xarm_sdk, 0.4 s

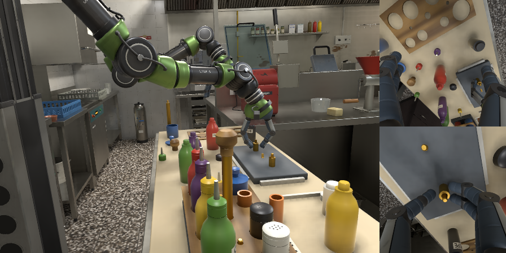R 671 -25 961, -3 4 -100, -95 32 4, 22, tips 0 -20 145, 12 18 146, -12 19 146. L 609 199 1108, 0 0 -100, 83 -56 0, 126, tips 0 75 145, 12 -74 147, -12 -74 147. Base. Camera 366 -873 1238, 9 97 -23, 99 -11 -5
right.set_servo_cartesian([671.0, -25.0, 961.4, 177.5, 1.5, -108.8])
right.set_gripper_position(145)
right.move_thumb(0.0, -20.1, 145.4)
right.move_index(11.5, 18.2, 146.0)
right.move_middle(-11.5, 18.9, 146.3)
left.set_servo_cartesian([609.1, 198.6, 1107.5, 179.9, 0.0, 55.7])
left.set_gripper_position(850)
left.move_thumb(0.0, 75.0, 145.5)
left.move_index(11.5, -73.9, 146.6)
left.move_middle(-11.5, -73.9, 146.6)
base.move(0.0, 0.0, 0.0)

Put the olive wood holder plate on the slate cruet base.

right.set_servo_cartesian([669.5, -31.7, 998.7, 177.6, 1.3, -109.0])
right.set_gripper_position(266)
right.move_thumb(0.0, -28.9, 145.4)
right.move_index(11.5, 27.8, 146.1)
right.move_middle(-11.5, 27.6, 146.3)
left.set_servo_cartesian([606.1, 218.2, 1115.9, 180.0, 0.1, 54.2])
left.set_gripper_position(644)
left.move_thumb(0.0, 55.3, 145.4)
left.move_index(11.5, -53.7, 146.5)
left.move_middle(-11.5, -53.7, 146.5)
base.move(0.1, -0.1, 0.0)
